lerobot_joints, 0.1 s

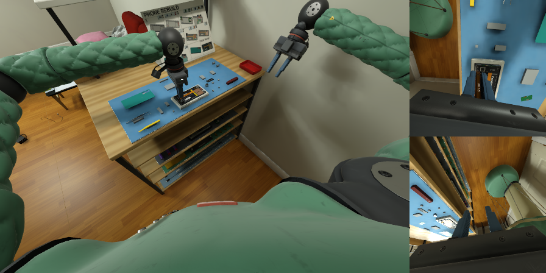R joints 62 78 -54 111 -63 95 -80, 614 -455 157, -20 46 -86, -91 -41 0, 34. L joints 86 28 -87 113 87 -92 -170, 659 -33 86, 0 0 -100, 96 26 0, 12. Torso joints 579. Base. Camera 130 -22 505, 54 -13 -83, -24 -97 0
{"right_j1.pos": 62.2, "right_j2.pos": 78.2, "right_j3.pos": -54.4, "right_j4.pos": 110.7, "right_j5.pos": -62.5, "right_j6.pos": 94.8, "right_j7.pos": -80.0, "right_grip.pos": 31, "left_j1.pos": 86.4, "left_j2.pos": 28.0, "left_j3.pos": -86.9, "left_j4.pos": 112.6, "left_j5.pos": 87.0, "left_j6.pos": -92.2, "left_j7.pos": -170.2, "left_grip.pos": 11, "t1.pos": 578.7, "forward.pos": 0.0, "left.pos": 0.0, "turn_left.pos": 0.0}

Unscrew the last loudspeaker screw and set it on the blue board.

{"right_j1.pos": 62.2, "right_j2.pos": 78.2, "right_j3.pos": -54.4, "right_j4.pos": 110.7, "right_j5.pos": -62.5, "right_j6.pos": 94.8, "right_j7.pos": -80.0, "right_grip.pos": 31, "left_j1.pos": 86.0, "left_j2.pos": 28.0, "left_j3.pos": -86.8, "left_j4.pos": 112.6, "left_j5.pos": 86.7, "left_j6.pos": -92.3, "left_j7.pos": -162.9, "left_grip.pos": 0, "t1.pos": 578.7, "forward.pos": 0.1, "left.pos": 0.0, "turn_left.pos": 0.0}
